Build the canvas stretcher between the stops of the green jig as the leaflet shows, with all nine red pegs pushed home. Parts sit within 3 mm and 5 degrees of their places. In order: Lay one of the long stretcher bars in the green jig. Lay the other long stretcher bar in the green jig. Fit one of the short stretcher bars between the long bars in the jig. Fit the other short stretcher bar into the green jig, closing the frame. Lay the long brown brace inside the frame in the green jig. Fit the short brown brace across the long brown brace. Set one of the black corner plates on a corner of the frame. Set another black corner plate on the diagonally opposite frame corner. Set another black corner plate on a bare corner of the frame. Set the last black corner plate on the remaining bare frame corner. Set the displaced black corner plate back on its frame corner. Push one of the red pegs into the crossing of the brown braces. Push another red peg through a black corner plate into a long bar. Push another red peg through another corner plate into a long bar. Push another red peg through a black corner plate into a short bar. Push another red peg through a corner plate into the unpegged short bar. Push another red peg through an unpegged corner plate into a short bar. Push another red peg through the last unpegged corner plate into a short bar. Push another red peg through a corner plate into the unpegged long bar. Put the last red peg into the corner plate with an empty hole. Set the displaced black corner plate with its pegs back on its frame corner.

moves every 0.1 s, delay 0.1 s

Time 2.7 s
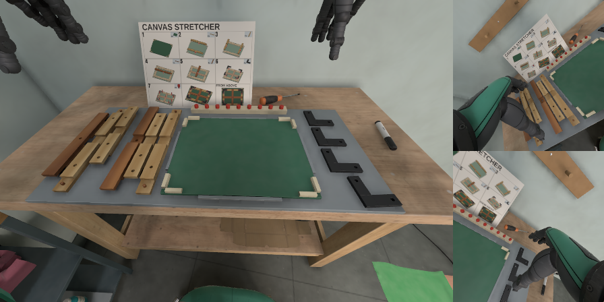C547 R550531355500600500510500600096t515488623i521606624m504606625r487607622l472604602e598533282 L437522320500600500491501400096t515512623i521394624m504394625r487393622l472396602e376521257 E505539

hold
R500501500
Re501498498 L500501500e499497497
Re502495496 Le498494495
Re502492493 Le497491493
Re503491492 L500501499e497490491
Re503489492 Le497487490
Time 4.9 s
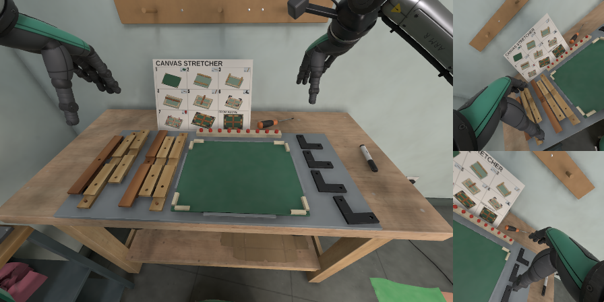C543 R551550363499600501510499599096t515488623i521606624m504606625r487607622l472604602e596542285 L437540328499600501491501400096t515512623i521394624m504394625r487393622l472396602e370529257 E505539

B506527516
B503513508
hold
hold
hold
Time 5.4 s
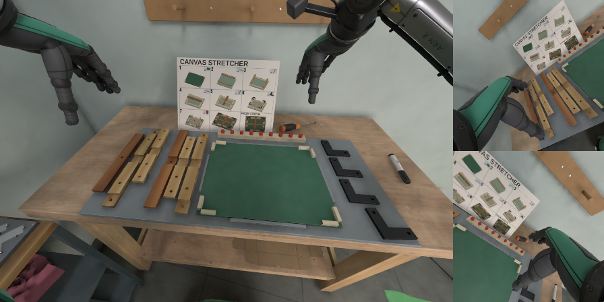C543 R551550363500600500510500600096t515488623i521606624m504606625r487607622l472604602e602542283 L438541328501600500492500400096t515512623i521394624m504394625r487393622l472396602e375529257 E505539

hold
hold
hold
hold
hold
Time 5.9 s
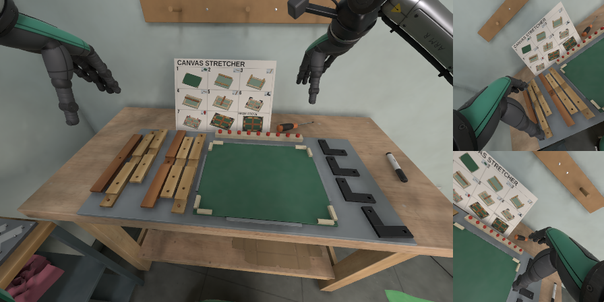C543 R551550363500600500510500600096t515488623i521606624m504606625r487607622l472604602e602542283 L438541328500600500492500400096t515512623i521394624m504394625r487393622l472396602e375528257 E505539

hold
hold
E493506
E478519
E465529
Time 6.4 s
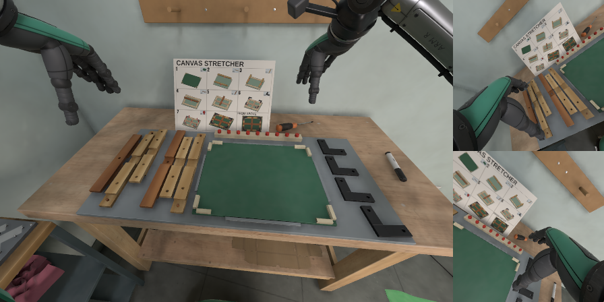C544 R549550363500600500509500600096t515488623i521606624m504606625r487607622l472604602e600542284 L436540327500600500493500400096t515512623i521394624m504394625r487393622l472396602e374528255 E504539

E466528
hold
hold
hold
hold
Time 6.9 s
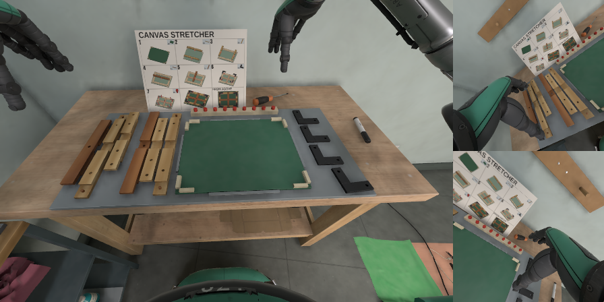C550 R532548370500600500496500600096t515488623i521606624m504606625r487607622l472604602e592540298 L425538319500600500506500400096t515512623i521394624m504394625r487393622l472396602e372527240 E497545

hold
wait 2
Rm500498500
Ri498500500m500481499r500489501l500498501
Ri496500500m500456485r500458494l502476507
Ri495500500m502445462r502437467l506446496
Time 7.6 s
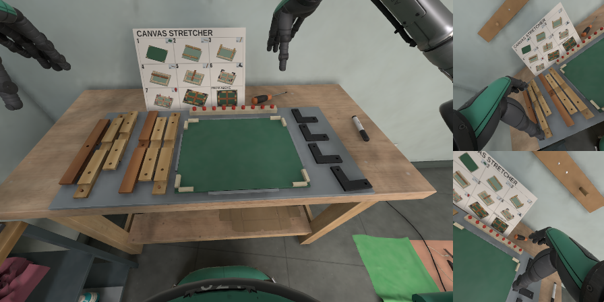C550 R532548370500600500495500600096t515488623i520606624m504594625r487600622l472602603e592540298 L424538319500600500506500400096t515512623i521394624m504394625r487393622l472396602e372527239 E497546

Rm502459456r503449447l507439468
Ri498500500m502482469r502476456l505461455
Rr501496479l501489465
Rm500499493l500501483
Rr500500498
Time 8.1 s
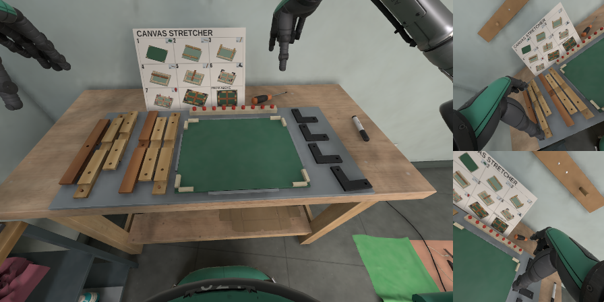C550 R532548370500600500495500600072t515488623i516605624m506544578r490539570l478539563e592540298 L424538319500600500506500400096t515512623i521394624m504394625r487393622l472396602e372527239 E497546

R500500500r500501496l501500497
R499502500499501501500
R499505500499503503500r500500498
R498508501498504506500r500500499
R498511501497506508500
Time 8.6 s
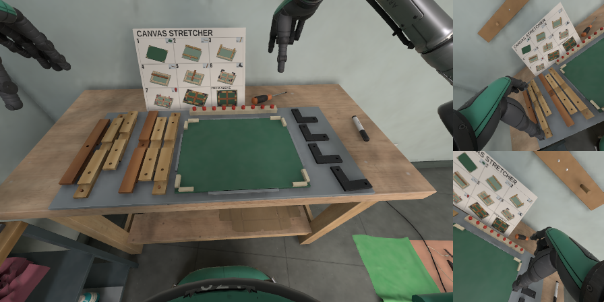C550 R531550370495600499499501600072t515488623i516605624m506543575r490540566l479539560e592541298 L424538319500600500506500400096t515512623i521394624m504394625r487393622l472396602e372527239 E497546

R497515501495508510500
R496518502494510512500
R495521501493512515500
R494522500492513517500e505513495
R493523499490515520500e507513493
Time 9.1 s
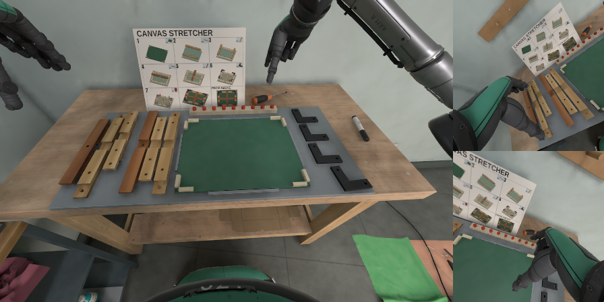C550 R527560370470595491516515598072t515488623i516605624m506543575r490540566l479539560e594548297 L424538319500600500506500400096t515512623i521394624m504394625r487393622l472396602e372527239 E497546

R490522496487516525500e509515491
R486517492485516531500e512516488
R483507488484514534500e515514485
R484494486485511534500e516509484
R485481485486508534500e516506484
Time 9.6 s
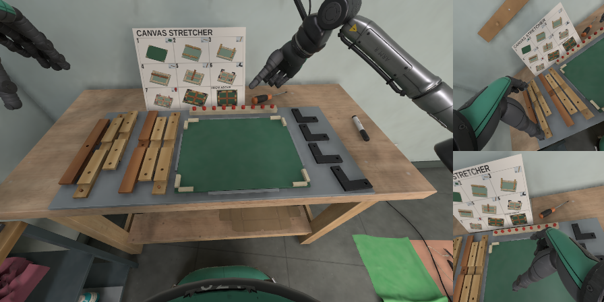C550 R518565365422561483522551583072t515488623i515606624m506543575r490540566l479539560e600555290 L424538319500600500506500400096t515512623i521394624m504394625r487393622l472396602e372527239 E497546

R487471484486507535500e517503483
R491463484486507535500e518500482
R496457486486507536500e518498482
R502452488484507537500e518498481
R508449491482508537500e517497480
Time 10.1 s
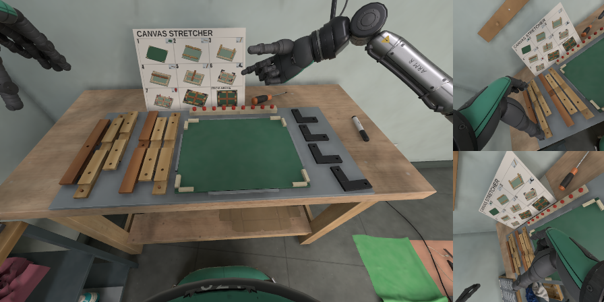C550 R513546359401504487494574567072t515488623i515606624m506543575r490540566l479539560e608555283 L424538319500600500506500400096t515512623i521394624m504394625r487393622l472396602e372526239 E497546

R515448495481510537500e517495479
R521449499479511537500e517494478
R528453503477511537500e516493478
R535457507475512537500e515492477
R540465511473513537500e514492476
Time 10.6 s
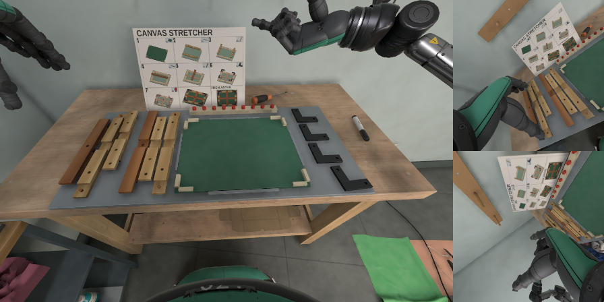C550 R527515360426436522447575540072t515488623i515606624m506543575r490540566l479539560e618551269 L424538319500600500506500400096t515512623i521394624m504394625r487393622l472396602e372527239 E497546

R543475514471513536500e513490477
R546485516469514535500e512487477
R547496517468515533500
R548506517467515532500
R548518517467516531500
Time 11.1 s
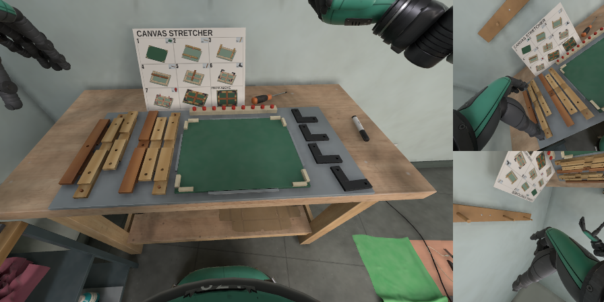C550 R554509370484435574415547522072t515488623i515606624m506543575r490540566l479539560e624544257 L424538319500600500506500400096t515512623i521394624m504394625r487393622l472396602e372527239 E497546

R549527516466518529500
R551536514466519528500e503490486
R552542511466520527500
R550550507465520526500
R548550502466520525500
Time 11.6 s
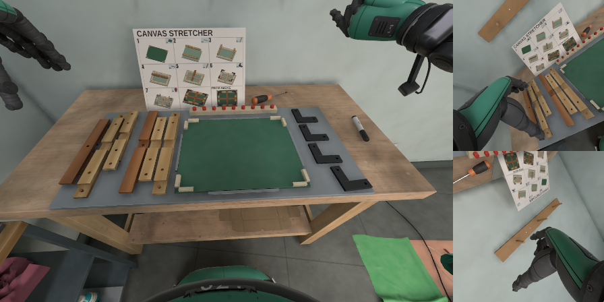C550 R583531378534496594408516535072t515488623i515606624m506543575r490540566l479539560e626539250 L424538319500600500506500400096t515512623i521394624m504394625r487393622l472396602e372527239 E497546

R545553497467519524500
R539552491468518523500
R533549486469516522500
R525544482471514522500
R518539479473512521500
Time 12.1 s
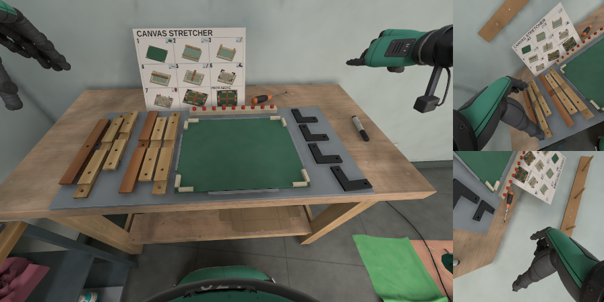C550 R603561371547562563418505556072t515488623i515606624m506543575r490540566l479539560e626538249 L424538319500600500506500400096t515512623i521394624m504394625r487393622l472396602e372527239 E497546

R512533477474510520500
R507527477476507519500
R502521478478506518500
R499515479481505517500
R498511480483503515500
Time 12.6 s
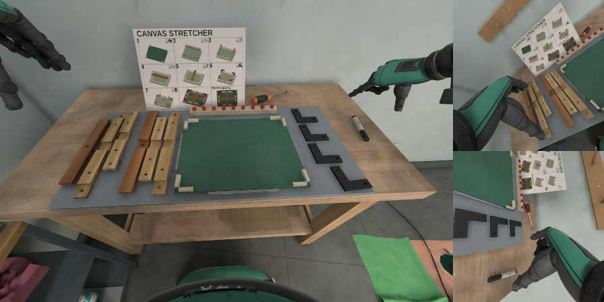C550 R606575359528592528424503565072t515488623i515606624m506543575r490540566l479539560e626539250 L424538319500600500506500400096t515512623i521394624m504394625r487393622l472396602e372527239 E497546

R497507482486502514500
R496504484488501512500
R497502487490501510500
R497501490492500508500
R497500492494500507500
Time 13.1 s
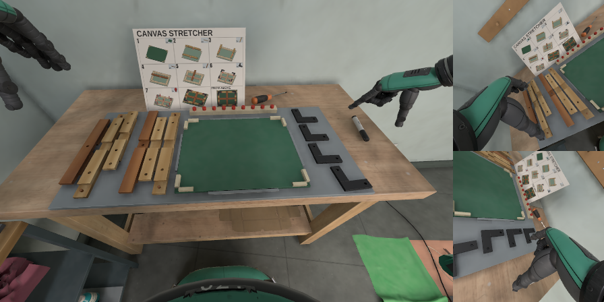C550 R603579349505600504425501567072t515488623i515606624m506543575r490540566l479539560e626540251 L424538319500600500506500400096t515512623i521394624m504394625r487393622l472396602e372527239 E497546

R498500494496500505500
R499500497497500502500
R500499499
R500499500
hold
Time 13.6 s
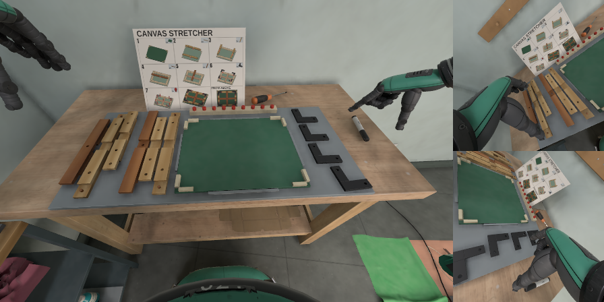C550 R602579347500600500425500566072t515488623i515606624m506543575r490540566l479539560e626540251 L424538319500600500506500400096t515512623i521394624m504394625r487393622l472396602e372527239 E497546

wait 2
Lr500503501
Li501500500m501500500r500525500l501510505
Li502500500m502500500r501555484l504540505
Li502500500r502559458l507562483
Lr502538446l506552457
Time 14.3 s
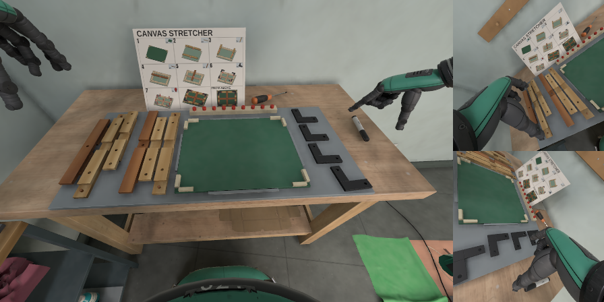C550 R602579347500600500425500566072t515488623i515606624m506543575r490540566l479539560e626540251 L424538319500600500506500400096t515512623i522395624m505394625r488436615l474423610e372527239 E497546

Lr501513462l503524456
Lr501501484l500502475
Lr501500496l500499491
Rt500503501i500497501 L501502501500501500500t500497501i501506501m500503500l501500496
R500501500t500509502i500492502 L504508506500507500500t500491501i501512501m500509500r500500499
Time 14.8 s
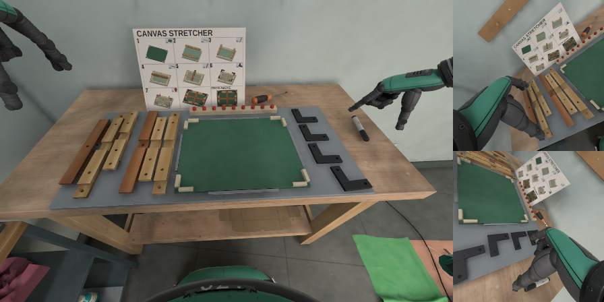C550 R602579347500600500425500566071t515488623i515605624m506543575r490540566l479539560e626540251 L424538319500600501506501400096t515512623i523396625m506394625r490460567l479461561e372527239 E497546

R500502499t500511501i500489501 L507516512500514500500t500489501i500514501m500512500
R500503499t500511501i500488500 L511524519500520500500t500489500i500512500m500512500
R500504500t500509498i500489494 L514530523500525499500t500488500i500511500m500512500
R500504500500501500500t500509492i500488486 L515532526500528499500t500488500i500511500m500512500
R500504499t500511486i501488483 L515533527500529499500t500486500i500512500m500512500
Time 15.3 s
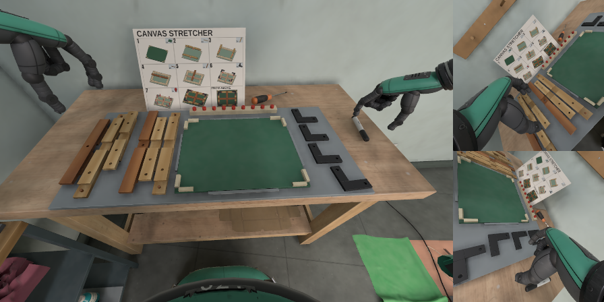C550 R602580347500600500426500567044t515505623i516584619m506543575r490540566l479539560e626540251 L430551329500600499468499405064t515494624i524417626m506413625r490460566l479461560e372528243 E497546

R500504499t501510484i501490488 L516534527501529500500t500488500i500505500m500512500
R500505499t501510489i500497495 L516535526501529499500t500496500i500505500m500505500
R500505499t500505494i500497499 L516534526501529499500t500497500m500504500e510497529
R500505499t500503498i500498500 L516534527501529499500t500501500i500501500m500501500
R500504500i500499500 L516533527501529500500t501487498i499507499m500508498r500500499l500499498
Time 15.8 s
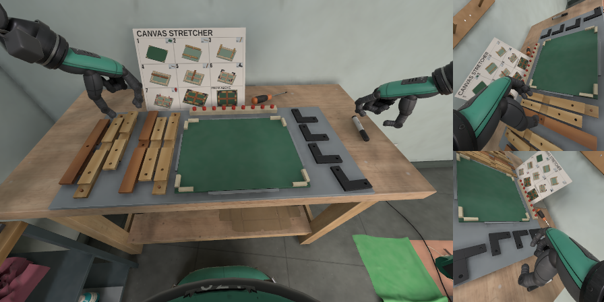C550 R602583346500600500426500567026t516518606i516575608m506543575r490540566l479539560e626540250 L439569343500600500424500435044t515484624i524425626m506424625r490460566l479461560e377527258 E497546

R500503500t500507499i501494498m500500498r500501498l500500499 L516535527500529500500t500498500i500501500m501501500r499500500l500500499
R500504500t500502500i500499500m500500499r500501500l500500499 L516534527501529499500t500489498i500505499m500505499r500500499l500500499
R500504499t500505499i501494499m500500499r500500499 L515534526501528499500t499504501i501497500m500497501r500500501l500500501
R500503499t500498500i499502501m500500501r500500501l500500501 L513537523501526500500i500497500
R500502499i500502501 L511539518501521500500e529516532
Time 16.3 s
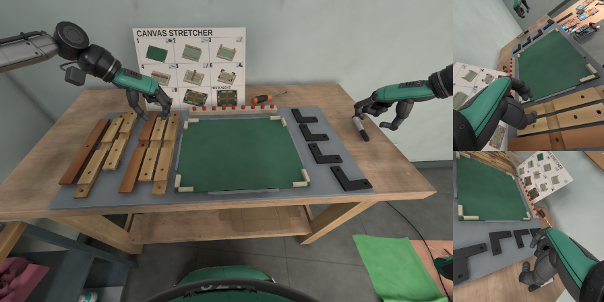C550 R602585346500600500426500567019t516523606i517570607m506543573r490540565l479539559e626540249 L446586356500600499403500477035t515477624i524428625m506427625r490460566l479461559e387532276 E497546

R500502499 L507537511501513500500
R500502499 L503532505501506500500
R499502499500501500500 L500526501
R499501499 L500518500
L500509500
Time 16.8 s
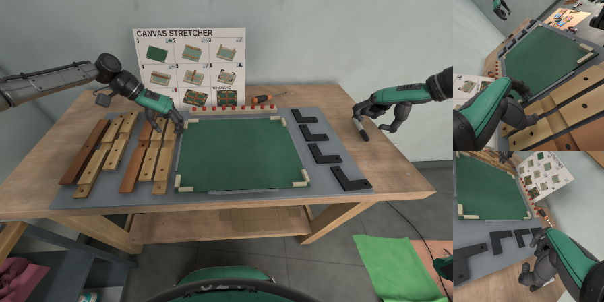C550 R602586346500600500426500568023t516520606i517573608m506543574r490541566l479539560e626539249 L449605360500600499400500494041t515481625i523425625m506425625r490460566l479461560e397541286 E497546

hold
L500500500
hold
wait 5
L499499500
R500500500
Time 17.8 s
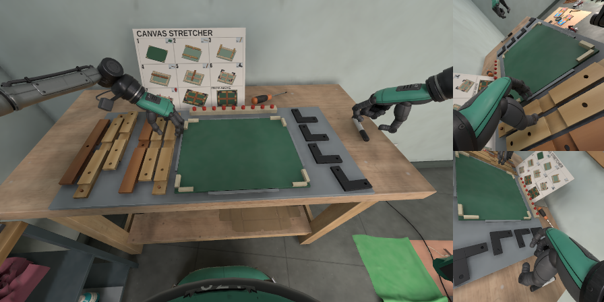C550 R602586346500600500426500568023t516520606i517573608m506543574r490541566l479539560e626539249 L449605360500600500400500494041t515481625i523425625m506425625r490460566l479461560e397542286 E497546

hold
hold
L502503501500501500500
L504507502
L504509501
L502509500
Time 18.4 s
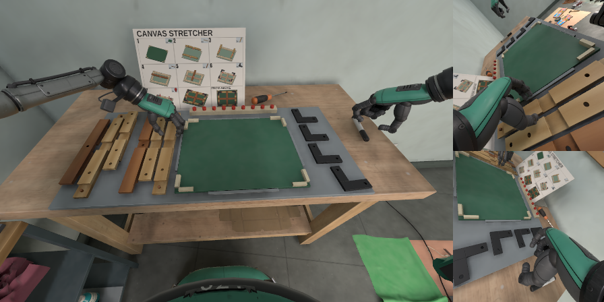C550 R602586346500600500426500568023t516520606i517573608m506543574r490541566l479539560e626539249 L450608361500600499400500495041t515481625i523425625m506425625r490460566l479461560e398543287 E497546

L498505500501500500500
L496501500
L495500499
L496500499
L499501500
